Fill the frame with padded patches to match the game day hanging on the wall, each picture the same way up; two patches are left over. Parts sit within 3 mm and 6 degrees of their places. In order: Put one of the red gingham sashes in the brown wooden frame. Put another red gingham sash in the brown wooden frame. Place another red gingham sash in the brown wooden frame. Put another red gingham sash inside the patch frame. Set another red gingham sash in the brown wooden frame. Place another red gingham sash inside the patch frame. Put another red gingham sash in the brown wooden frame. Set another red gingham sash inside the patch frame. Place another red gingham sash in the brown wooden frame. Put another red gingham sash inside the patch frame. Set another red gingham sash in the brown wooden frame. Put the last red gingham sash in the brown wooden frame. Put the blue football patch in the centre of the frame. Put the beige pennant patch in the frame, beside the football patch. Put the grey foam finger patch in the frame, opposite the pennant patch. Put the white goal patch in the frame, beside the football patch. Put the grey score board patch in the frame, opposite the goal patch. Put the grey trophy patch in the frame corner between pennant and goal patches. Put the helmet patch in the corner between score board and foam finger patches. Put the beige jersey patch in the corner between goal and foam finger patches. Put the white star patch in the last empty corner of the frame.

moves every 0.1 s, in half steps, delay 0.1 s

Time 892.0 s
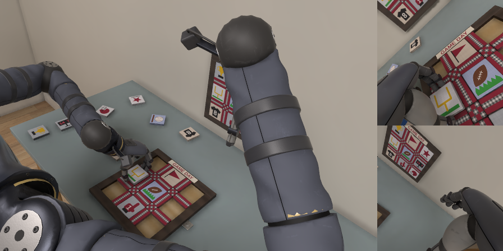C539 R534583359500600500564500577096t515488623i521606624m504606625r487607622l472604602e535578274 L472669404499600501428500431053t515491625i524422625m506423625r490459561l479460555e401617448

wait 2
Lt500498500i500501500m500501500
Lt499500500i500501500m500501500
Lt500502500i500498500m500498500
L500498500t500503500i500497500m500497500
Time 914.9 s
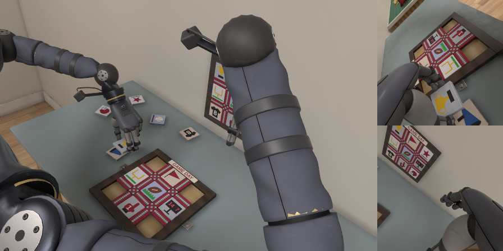C539 R534583359500600500564500577096t515488623i521606624m504606625r487607622l472604602e535578274 L463661425499600500431500572053t515490624i524422626m506422626r490459561l478460556e369598456

L602518469e604510488
L582528476
L552530488
L526528494
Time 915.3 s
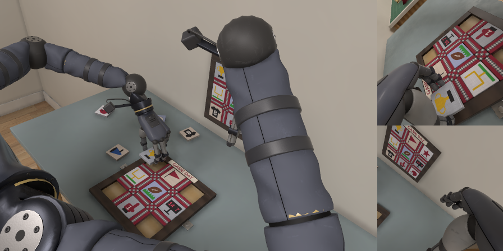C539 R534584359500600500564500577096t515488623i521606624m504606625r487607622l472604602e535578274 L483665419499600500431500572053t515490624i524422626m506422626r490459561l478460556e392600454

L509518498
hold
L500500502
hold
hold
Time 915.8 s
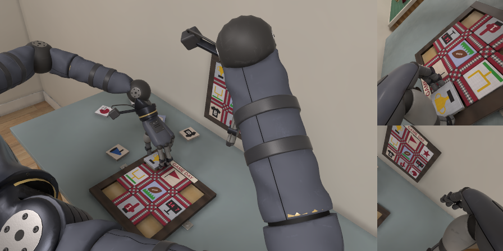C539 R534583359500600500564500577096t515488623i521606624m504606625r487607622l472604602e535578274 L486668418500600500431500572053t515490624i524422626m506422626r490459561l478460556e395603453

hold
L499502498503496497500
L499506498506496493500
L499506498506498493500
hold
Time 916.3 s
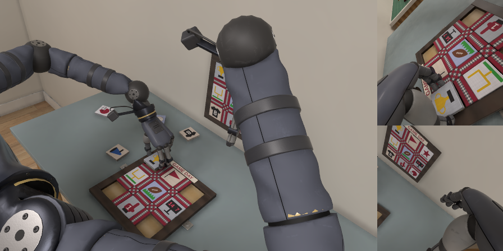C539 R534583359500600500564500577096t515488623i521606624m504606625r487607622l472604602e535578274 L485669418502600502430500571053t515490624i524422626m506422626r490459561l478460556e394603453

L500502500
L500502500
hold
hold
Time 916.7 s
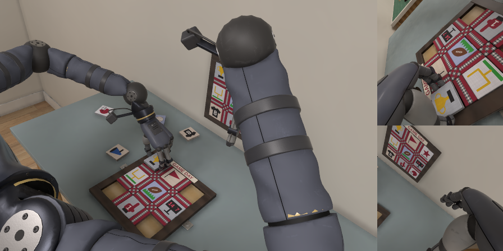C539 R534583359500600500564500577096t515488623i521606624m504606625r487607622l472604602e535578274 L486669418504600503429501571053t515490624i524422626m506422626r490459561l478460556e394603453

Lt501496500i500502500m500502499
Lt500499500i500501500m500501500
Lt500501500i500499500m500499500
L500498500t500502500i500498500m500498500
L500494500t500503500i500496500m500496500
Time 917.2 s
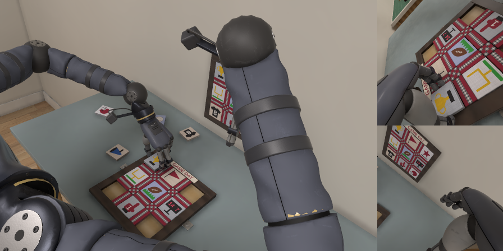C539 R534583359500600500564500577096t515488623i521606624m504606625r487607622l472604602e535578274 L486670418504600503429501571054t515490624i524421626m506422626r490459561l478460556e394603453

L500488500t500504500i500495500m500495500
L500480500t500507500i500490500m500490500r500500502l500500502
L500476500t500504500r500501503l500501503
L500484500
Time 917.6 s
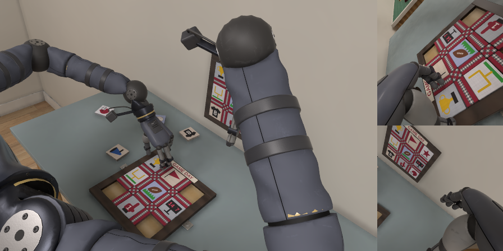C539 R534583359500600500564500577096t515488623i521606624m504606625r487607622l472604602e535578274 L486668418504600503430500571062t515494624i524417626m506417626r490459561l478460556e394602453

Lr500500502l501501502
Lr500500502
hold
L498496501
L492486508500498500500e489488504
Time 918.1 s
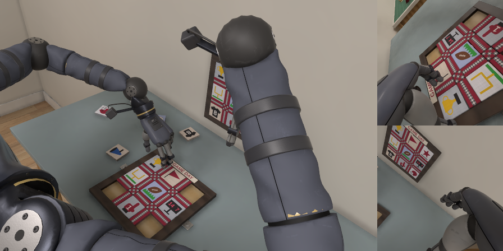C539 R534583359500600500564500577096t515488623i521606624m504606625r487607622l472604602e535578274 L486665418504600503429501571072t515497624i524410626m506410625r491460565l479461559e393601453

L483476521500496500500e478480507
L465480545500492502500e456484510
L445488565498488501500e431492512
L431492584498486500500e415498511
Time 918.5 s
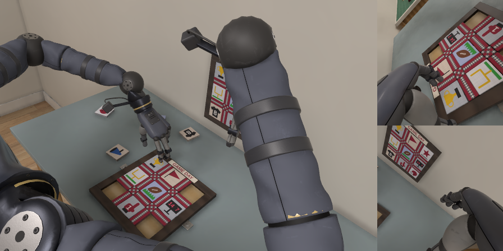C539 R534584359500600500564500577096t515488623i521606624m504606625r487607622l472604602e535578274 L482662423503600503427500569072t515497624i524410626m506410625r491460566l479461559e388598455

L422498593498486501500e412504506
L420500596498484501500e418504501
L420502594500484502500e417500497
L420500594500484502500e428502493
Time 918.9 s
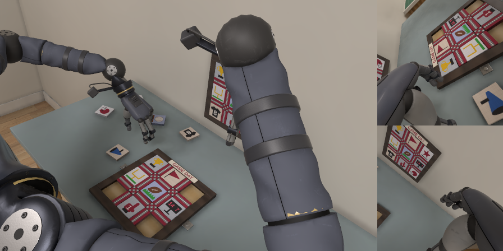C539 R534583359500600500564500577096t515488623i521606624m504606625r487607622l472604602e535578273 L466661442503600502420501560072t515497624i524410626m506410625r491460566l479461559e370598456

L422498596500484502500e432504490
L422500596500484502500e445498491
L420504596497484503500e453498491
L422502596498484501500
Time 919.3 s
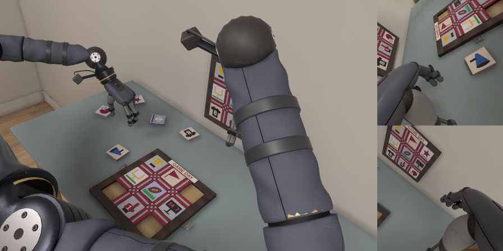C539 R534584359500600500564500577096t515488623i521606624m504606625r487607622l472604602e535578274 L451661460502600502414501551072t515497624i524410626m506410625r491460566l479461559e355598455

L422506593500484502500
L431512582500486502500
L443516567500488502500
L462522547500492502500
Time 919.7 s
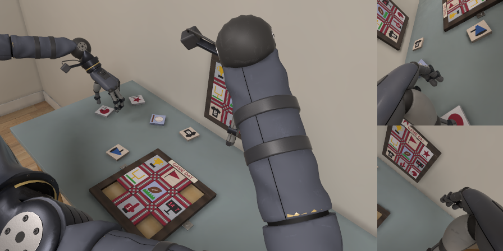C539 R534583359500600500563500577096t515488623i521606624m504606625r487607622l472604602e535579274 L433662482501600500408501540072t515497624i524410626m506410625r491460566l479461559e347600453

L479522528
L491514510500498500500
hold
hold
